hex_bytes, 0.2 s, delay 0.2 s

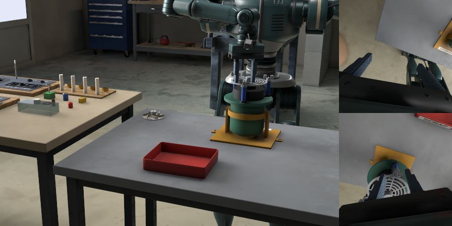R 257 366 1598, -1 100 0, -99 -1 -13, 46. L 684 289 1665, 0 100 0, -97 0 24, 110. Base. Camera 599, 0 29 96, 100 0 0

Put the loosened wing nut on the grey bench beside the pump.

7F5800801800800800F14800800800800800800000800800800
